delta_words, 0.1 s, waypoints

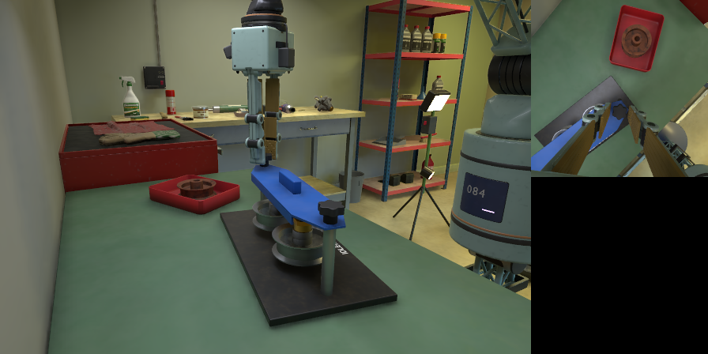R -3 154 747, 0 100 0, 48 0 88, 44. Camera 314, 0 28 96, 100 0 0

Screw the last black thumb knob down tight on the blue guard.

R right 0 cw 1 close 42
